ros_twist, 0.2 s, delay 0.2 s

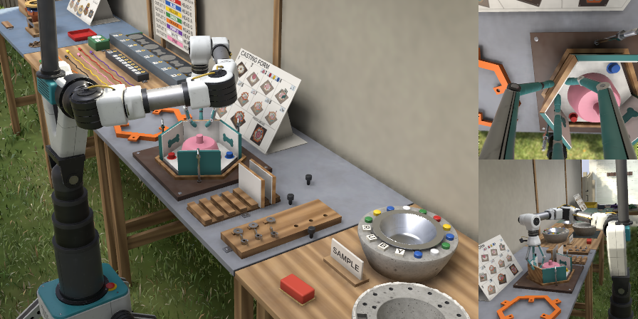R 514 -34 106, 0 3 -100, -53 -85 -3, 29, tips 0 -16 200, 21 10 199, -20 10 200. Base. Camera -581 -1978 1138, 48 74 -47, 84 -55 -1

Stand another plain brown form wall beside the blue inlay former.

twist: {linear: {x: -0.005, y: -0.155, z: 0.082}, angular: {x: 0.00, y: 0.00, z: -0.20}}
gripper: {position: 0.044}
thumb: {thumb_x: 0.000, thumb_y: 0.000, thumb_z: 0.000}
index: {index_x: -0.013, index_y: -0.004, index_z: 0.000}
middle: {middle_x: 0.007, middle_y: 0.001, middle_z: 0.000}
cmd_vel: {linear: {x: 0.000, y: 0.000}, angular: {z: 0.00}}
